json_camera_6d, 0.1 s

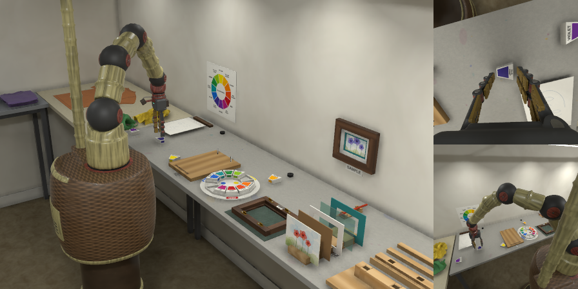R -288 -70 2673, 1 92 39, -39 -36 85, 56. Base. Camera 1846, 0 -92 -38
{"arm": {"position": [-0.288, -0.070, 2.673], "rotation": [-0.919, 0.160, -0.361, -0.395, -0.360, 0.845], "gripper": 0.056}, "base": [0.000, 0.000, 0.000]}

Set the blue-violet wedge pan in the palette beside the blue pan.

{"arm": {"position": [-0.287, -0.064, 2.674], "rotation": [-0.919, 0.160, -0.361, -0.395, -0.360, 0.845], "gripper": 0.056}, "base": [0.000, 0.000, 0.000]}
